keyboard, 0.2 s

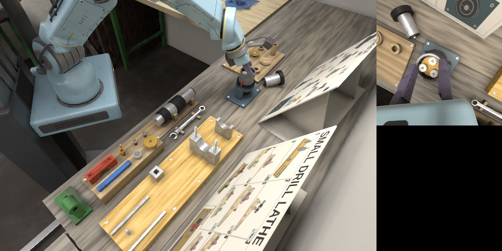R 192 510 630, 53 85 -2, -6 1 -100, 38. Base. Camera 636, -2 78 62, 100 2 0

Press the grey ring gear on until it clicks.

> f6
